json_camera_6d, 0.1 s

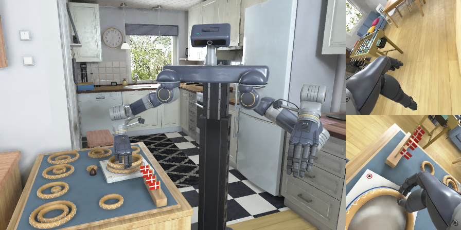R -209 223 1155, -6 90 44, 33 43 -84, 8, tips 15 34 124, 23 57 125, 6 57 125, -10 43 56, -22 41 51. L 381 155 792, 1 97 22, 57 -19 80, 96, tips 15 12 123, 21 -106 124, 4 -106 125, -13 -107 122, -28 -104 102. Base. Camera 547, -1 -97 -22
{"right": {"position": [-0.209, 0.223, 1.155], "rotation": [0.942, -0.095, 0.321, 0.330, 0.432, -0.839], "gripper": 0.008, "thumb": [0.015, 0.034, 0.124], "index": [0.023, 0.057, 0.125], "middle": [0.006, 0.057, 0.125], "ring": [-0.010, 0.043, 0.056], "little": [-0.022, 0.041, 0.051]}, "left": {"position": [0.381, 0.155, 0.792], "rotation": [-0.824, -0.123, 0.553, 0.567, -0.188, 0.802], "gripper": 0.096, "thumb": [0.015, 0.012, 0.123], "index": [0.021, -0.106, 0.124], "middle": [0.004, -0.106, 0.125], "ring": [-0.013, -0.107, 0.122], "little": [-0.028, -0.104, 0.102]}, "base": [0.000, 0.000, 0.000]}

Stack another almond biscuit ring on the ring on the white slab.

{"right": {"position": [-0.209, 0.223, 1.154], "rotation": [0.942, -0.094, 0.322, 0.330, 0.432, -0.839], "gripper": 0.000, "thumb": [0.015, 0.057, 0.114], "index": [0.021, 0.047, 0.121], "middle": [0.006, 0.049, 0.122], "ring": [-0.010, 0.043, 0.055], "little": [-0.021, 0.041, 0.051]}, "left": {"position": [0.381, 0.155, 0.792], "rotation": [-0.824, -0.123, 0.553, 0.567, -0.188, 0.802], "gripper": 0.096, "thumb": [0.015, 0.012, 0.123], "index": [0.021, -0.106, 0.124], "middle": [0.004, -0.106, 0.125], "ring": [-0.013, -0.107, 0.122], "little": [-0.028, -0.104, 0.102]}, "base": [0.000, 0.000, 0.000]}
